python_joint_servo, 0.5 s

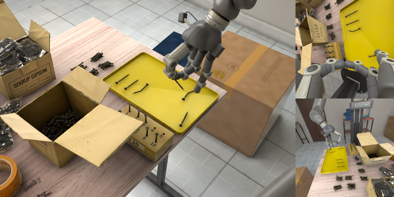R joints 26 67 -13 82 34 70 1, 590 -197 872, 12 55 -83, -1 -83 -55, 0, tips 0 -11 158, 30 96 176, 0 8 160, -30 94 176. Torso joints 912. Camera 107 292 1487, 54 -44 -72, -61 -79 4
arm.servo_j([0.458, 1.174, -0.221, 1.439, 0.589, 1.218, 0.021])
arm.gripper.move(0.000)
arm.move_thumb(0.000, -0.011, 0.158)
arm.move_index(0.030, 0.096, 0.176)
arm.move_middle(0.000, 0.008, 0.160)
arm.move_ring(-0.030, 0.094, 0.176)
torso.move(0.912)

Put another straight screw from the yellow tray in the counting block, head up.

arm.servo_j([0.674, 1.182, 0.003, 1.518, 0.560, 1.256, -0.517])
arm.move_thumb(0.000, -0.008, 0.156)
arm.move_middle(0.000, 0.004, 0.158)
